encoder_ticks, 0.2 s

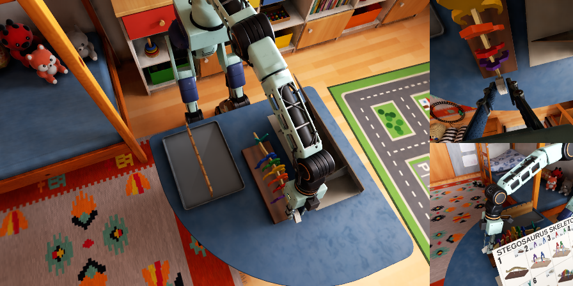R joints 3 74 13 40 -16 53 7, 790 20 99, 25 0 -97, -1 100 0, 29. Torso joints 329. Base. Camera 824 -275 949, -38 15 -91, 35 94 0
2080,2887,2202,2499,1867,2656,2128,29,329,0,0,2048

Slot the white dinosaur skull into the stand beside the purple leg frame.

2080,2886,2201,2499,1867,2655,2128,34,329,0,0,2048
